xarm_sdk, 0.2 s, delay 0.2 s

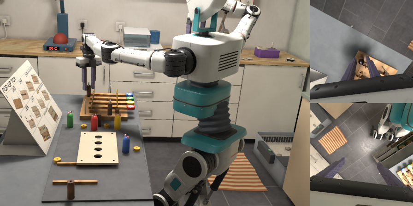R 346 -371 312, 0 0 -100, 0 100 0, 128. L 635 168 79, 0 0 -100, -17 -99 0, 38. Base. Camera -763 1410 693, 57 -75 -35, -78 -63 7
right.set_servo_cartesian([346.0, -371.5, 311.8, 180.0, -0.1, -180.0])
right.set_gripper_position(850)
left.set_servo_cartesian([635.0, 168.0, 78.7, -180.0, -0.2, -9.7])
left.set_gripper_position(252)
base.move(0.0, 0.0, 0.0)

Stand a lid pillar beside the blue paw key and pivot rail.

right.set_servo_cartesian([345.7, -371.7, 311.9, 180.0, 0.0, -180.0])
left.set_servo_cartesian([617.4, 180.3, 129.6, -179.9, 0.2, -12.1])
left.set_gripper_position(255)
